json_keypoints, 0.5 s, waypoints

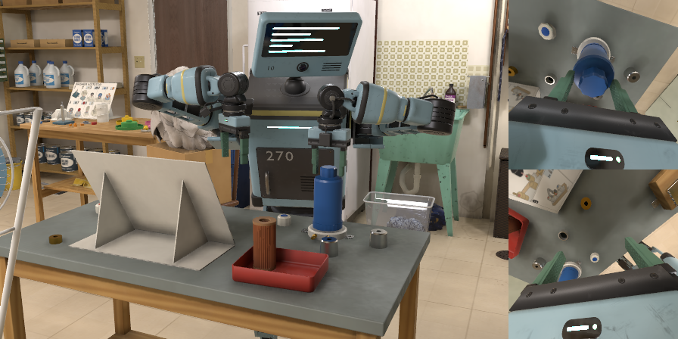R 421 -143 224, 0 0 -100, -78 -63 0, 110. L 422 129 190, 1 -1 -100, 26 97 -1, 66. Base. Camera 2003 199 554, -96 -17 -22, -17 98 -1
{"right": {"points": [420.6, -142.8, 344.3, 471.8, -102.6, 224.4, 370.5, -184.2, 224.3]}, "left": {"points": [420.9, 129.5, 309.8, 432.8, 170.2, 189.5, 410.9, 87.0, 190.0]}, "base": [0.0, 0.0, 0.000]}

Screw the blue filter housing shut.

{"right": {"points": [419.6, -142.1, 344.8, 471.5, -102.2, 225.1, 370.3, -183.8, 224.6]}, "left": {"points": [420.8, 129.0, 310.0, 389.0, 156.9, 189.8, 453.8, 100.3, 190.3]}, "base": [0.0, -0.1, -0.001]}
